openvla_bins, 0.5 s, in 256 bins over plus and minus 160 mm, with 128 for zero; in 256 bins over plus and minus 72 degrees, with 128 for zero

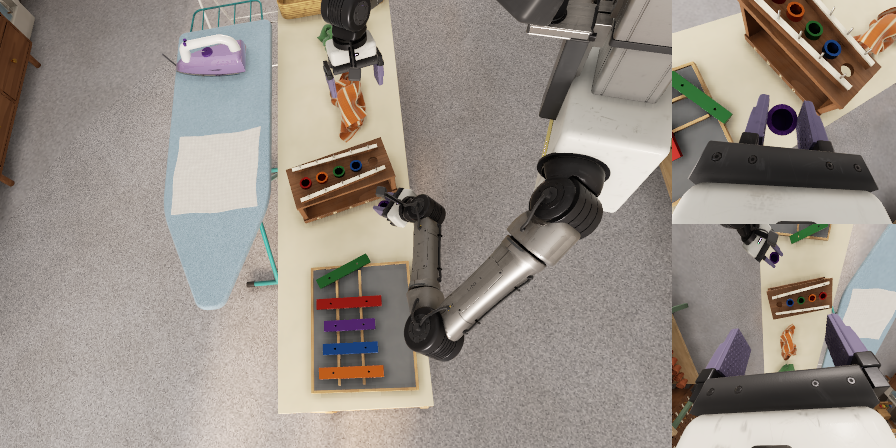R 43 -311 1078, 14 59 80, -96 28 -4, 94. L 136 -55 1396, -55 -14 82, 54 -81 22, 36. Base. Camera 1483, -17 -36 -92

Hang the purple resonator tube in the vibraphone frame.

128 128 128 128 128 128 255 108 37 145 131 136 148 70 128 128 128
